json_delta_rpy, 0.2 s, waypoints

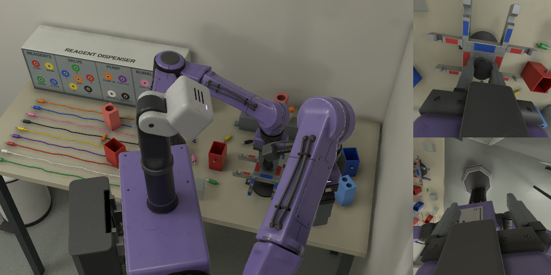R 333 -131 560, 0 0 -100, 0 -100 0, 94. L 391 341 112, 0 0 -100, -89 46 0, 32. Base. Camera 47 -741 1414, 10 68 -72, 99 -16 -2

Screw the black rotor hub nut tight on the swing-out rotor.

{"right": {"position": {"x": 0.7, "y": 0.2, "z": -0.2}}, "left": {"position": {"x": 1.1, "y": 0.6, "z": 1.0}, "rotation": {"roll": 0.0, "pitch": 0.0, "yaw": -38.0}, "grip": 0.26}, "base": {"forward": 0.1, "left": 0.0, "turn_left": 0.0}}
